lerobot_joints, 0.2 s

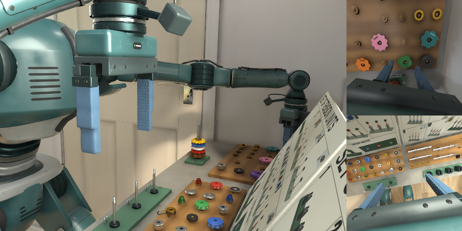R joints 89 43 -62 116 -78 115 -105, 379 -174 235, 0 0 -100, 0 -100 0, 110. L joints 80 46 -73 36 78 -91 -29, 565 511 63, -2 -1 -100, 32 95 -1, 56. Torso joints 323. Base. Camera 589 -485 326, -40 90 -19, 91 41 2
{"right_j1.pos": 88.8, "right_j2.pos": 43.4, "right_j3.pos": -61.8, "right_j4.pos": 115.6, "right_j5.pos": -78.3, "right_j6.pos": 114.9, "right_j7.pos": -105.4, "right_grip.pos": 100, "left_j1.pos": 80.1, "left_j2.pos": 45.7, "left_j3.pos": -73.0, "left_j4.pos": 36.0, "left_j5.pos": 78.3, "left_j6.pos": -91.2, "left_j7.pos": -29.3, "left_grip.pos": 51, "t1.pos": 323.3, "forward.pos": 0.0, "left.pos": 0.0, "turn_left.pos": 0.0}

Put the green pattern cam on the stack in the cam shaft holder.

{"right_j1.pos": 88.8, "right_j2.pos": 43.4, "right_j3.pos": -61.8, "right_j4.pos": 115.5, "right_j5.pos": -78.3, "right_j6.pos": 114.9, "right_j7.pos": -105.5, "right_grip.pos": 100, "left_j1.pos": 79.3, "left_j2.pos": 45.1, "left_j3.pos": -72.9, "left_j4.pos": 34.6, "left_j5.pos": 77.9, "left_j6.pos": -89.5, "left_j7.pos": -29.6, "left_grip.pos": 51, "t1.pos": 323.3, "forward.pos": -0.1, "left.pos": 0.0, "turn_left.pos": 0.0}
